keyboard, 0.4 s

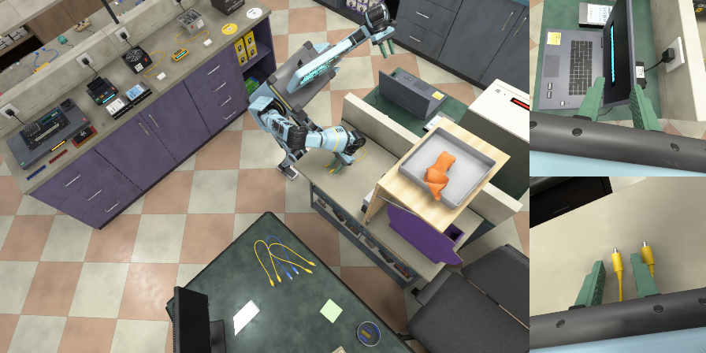R 143 1556 821, -56 74 -37, -55 1 84, 34. L 458 1273 1314, 35 74 -57, -86 1 -51, 34. Base. Camera 1677, -13 88 45, 99 14 0

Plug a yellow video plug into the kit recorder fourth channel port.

R> f3 x34
